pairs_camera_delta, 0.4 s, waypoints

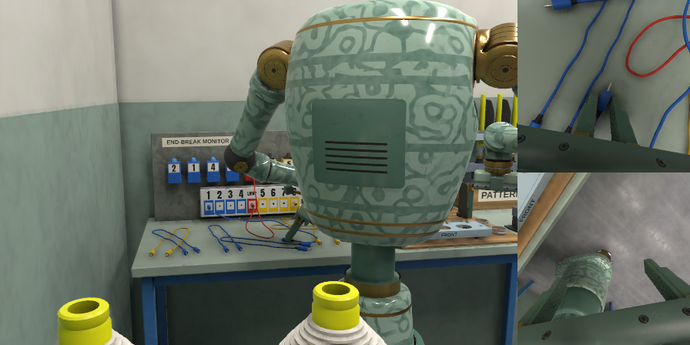R 638 117 1287, 1 99 17, 89 6 -45, 110. L 97 203 1509, -51 83 22, 16 -16 97, 19. Base. Camera 470, -1 -99 -17

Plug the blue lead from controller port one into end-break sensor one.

R: position x=+0 y=+0 z=+0 | L: position x=+0 y=+2 z=+0 rotation rx=+0.0 ry=+0.0 rz=-0.1 grip=-19 | base forward=+0 left=+0 turn_left=+0.0
